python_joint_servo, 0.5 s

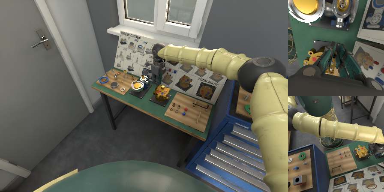R joints 94 -7 70 64 104 74 -10, 788 287 839, 0 0 -100, 98 -20 0, 13. Torso joints 626. Camera 120 37 1473, 60 31 -74, 46 -89 0
arm.servo_j([1.647, -0.116, 1.215, 1.119, 1.807, 1.285, -0.182])
arm.gripper.move(0.013)
torso.move(0.626)

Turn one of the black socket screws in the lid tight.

arm.servo_j([1.676, -0.114, 1.155, 1.101, 1.868, 1.245, 0.764])
arm.gripper.move(0.000)
